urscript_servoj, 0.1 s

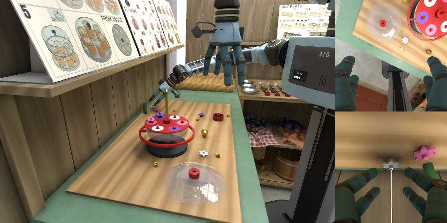R joints 57 74 -69 84 -130 47 141, 597 -532 61, 61 -28 -74, 43 90 0, 40, tips 19 -28 131, 19 28 131, -19 28 131, -19 -28 131. L joints 123 17 -105 68 -59 98 -41, 517 77 316, 0 0 -100, 0 -100 0, 112, tips 19 66 131, 19 -66 131, -19 -66 131, -19 66 131. Torso joints 649. Base. Camera 795 584 427, -22 -91 -36, -97 24 -1
servoj([0.9947, 1.2837, -1.1990, 1.4724, -2.2704, 0.8126, 2.4582]) # right
rq_move(163) # right
set_thumb([0.019, -0.028, 0.131]) # right
set_index([0.019, 0.028, 0.131]) # right
set_middle([-0.019, 0.028, 0.131]) # right
set_ring([-0.019, -0.028, 0.131]) # right
servoj([2.1544, 0.2905, -1.8309, 1.1823, -1.0278, 1.7133, -0.7130]) # left
rq_move(0) # left
set_thumb([0.019, 0.066, 0.131]) # left
set_index([0.019, -0.066, 0.131]) # left
set_middle([-0.019, -0.066, 0.131]) # left
set_ring([-0.019, 0.066, 0.131]) # left
set_torso([0.649])
set_base([0.000, 0.000, 0.0000])

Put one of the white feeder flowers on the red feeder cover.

servoj([0.9910, 1.2365, -1.2025, 1.3971, -2.2696, 0.7852, 2.4322]) # right
rq_move(162) # right
set_index([0.019, 0.029, 0.131]) # right
servoj([2.1537, 0.2896, -1.8311, 1.1807, -1.0279, 1.7135, -0.7138]) # left
set_base([0.000, 0.000, 0.0001])
